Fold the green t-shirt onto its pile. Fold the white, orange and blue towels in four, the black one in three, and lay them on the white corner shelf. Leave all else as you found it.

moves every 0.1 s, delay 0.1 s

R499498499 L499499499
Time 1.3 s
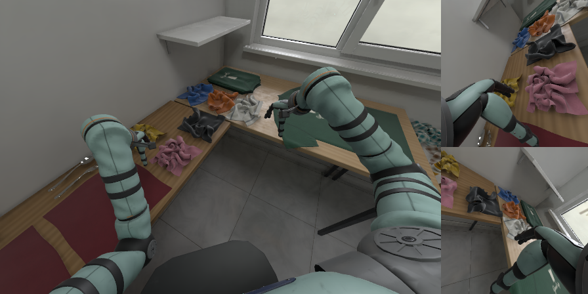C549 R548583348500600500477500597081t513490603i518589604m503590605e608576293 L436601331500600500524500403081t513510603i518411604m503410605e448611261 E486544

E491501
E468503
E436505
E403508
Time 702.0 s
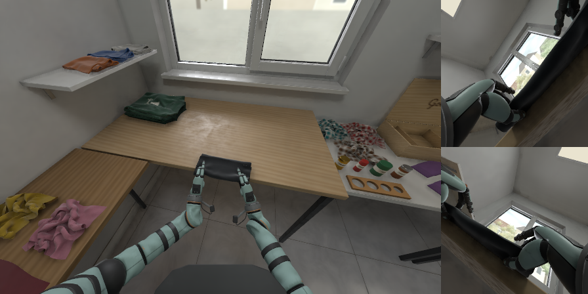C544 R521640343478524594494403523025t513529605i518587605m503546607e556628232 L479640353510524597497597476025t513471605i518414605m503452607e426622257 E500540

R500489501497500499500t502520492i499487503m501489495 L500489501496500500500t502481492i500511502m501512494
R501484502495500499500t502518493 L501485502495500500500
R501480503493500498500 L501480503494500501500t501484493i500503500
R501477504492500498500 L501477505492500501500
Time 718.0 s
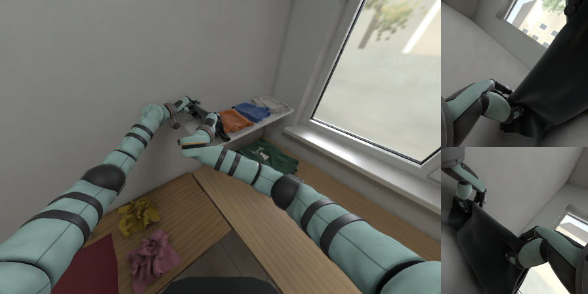C540 R495579379529563572524423559007t517539602i517572608m502545607e544584303 L469579414549564559459577451011t516463602i518428608m502452607e424578307 E500540

R493514492504500498500 L493513492504500497500
R494514493504500499500 L494514492503500497500
R495513493504500499500 L496513493503500497500
R497510495503500499500 L497510494503500498500
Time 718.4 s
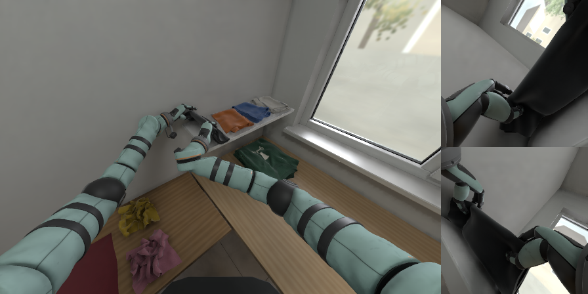C540 R491585376531558575522419554007t517539602i517572608m502545607e541587301 L465585411552558562462581456011t516463602i518428608m502452607e423586302 E500540

R498507496502499499500 L498507496502500498500
R500505497 L499504497
R501502498501500500500
L502499498
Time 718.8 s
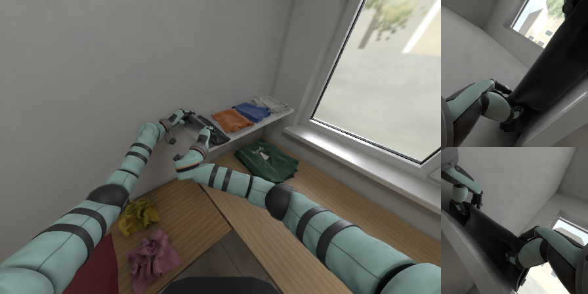C540 R490589375531555578520416551007t517539602i517572608m502545607e541589300 L463589410554555564465584458010t516463602i518428608m502452607e425590301 E500540

hold
hold
hold
R501499498501500500500 L500498498501500499500
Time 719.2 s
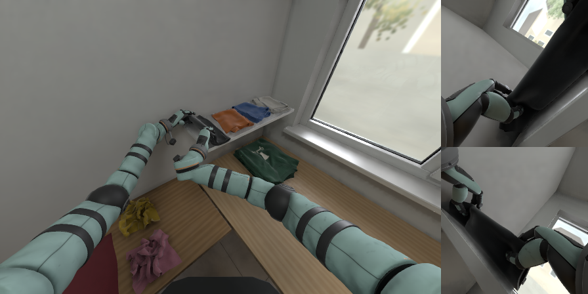C540 R489590375531554578520416550007t517539602i517572608m502545607e540589299 L463590409554555564465584458010t516463602i518428608m502452607e425590301 E500540

R499500497502500500500 L499499497502500499500
R497501495503500499500 L498501495503500498500
R497502495504500498500 L497502495504500497500
R497502495505500498500e496498500 L497503495504500497500
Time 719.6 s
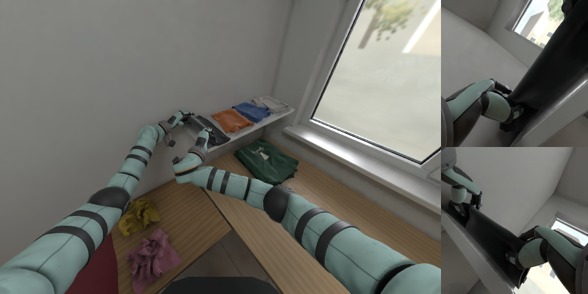C540 R488591374532551580519414547007t517539602i517572608m502545607e539590299 L462590409555551566467586461010t516463602i518428608m502452607e425591300 E500540

R497502495506500498500e496496501 L498503496504500496500
R498503496506500498500e496497501 L499502496505500496500
R500503497505500498500e497498500 L499503497505499496500
R502502499504500499500 L501502499503500497500
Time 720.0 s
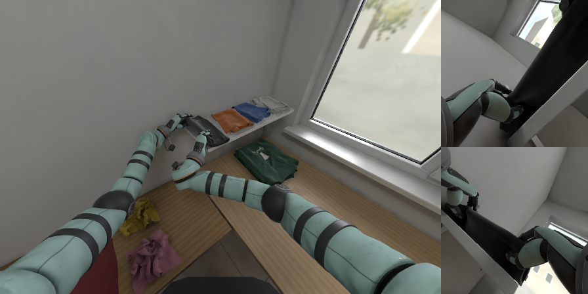C540 R487592373534543584516410540007t517539602i517572608m502545607e538589299 L461592408558543569472590468010t516462602i518428608m502452608e428594299 E500540

R503501500503500499500e499496502 L503500500502500498500
R505500502e501494505 L505499501
R506498503e503495505 L507498502
R506499502e503497503 L506499502
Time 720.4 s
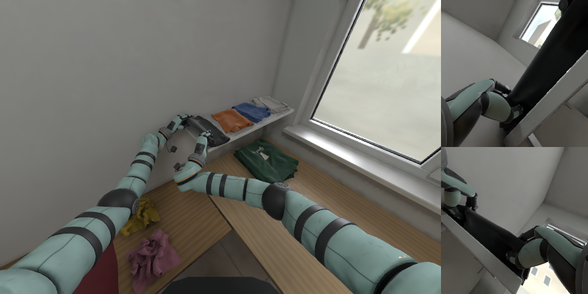C540 R488593374535539585514408536007t517540602i517572608m502545607e538588300 L462593409559539570475592470010t516462602i518428608m502452608e431593300 E500540

R505499502 L504498501
L503497500
R502498499
hold
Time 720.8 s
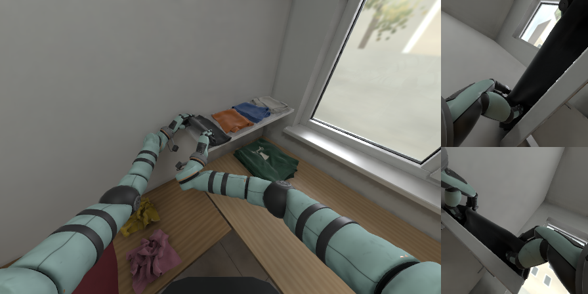C540 R489593375535539585514408537007t517540602i517572608m502545607e539587300 L463593410559539570475592470010t516462602i518428608m502452608e432591301 E500540

hold
Lt499490496
R502498499499500501500t497499500m501499498 L501498499499500501500t498500499m501503497
R502497499498500501500t496480503i501500498m501515499 L502497499498500502500t497518503i500499499m501487499
R502497500498500501500t495468503i501501497m501526498 L502496499t497531503i500499498m501480498
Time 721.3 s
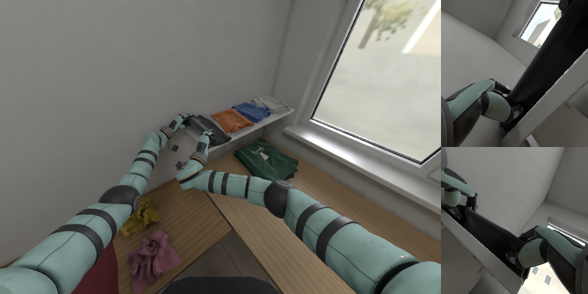C540 R489593375534541585515409538008t518539601i517572608m503547607e540587301 L463593410559541570474591469011t516462602i518428608m502450607e432591301 E500540

R502496500498500501500t495467502m501523498 L502496499499500501500t497532502i500499498m501477498
R502496500498500501500t497476500m500515499 L502496499498500502500t498523500
R501498500498500501500t497477499 L502498499t499521499m500493499
Rt497477498m500502500 L501499499498500501500t499522499
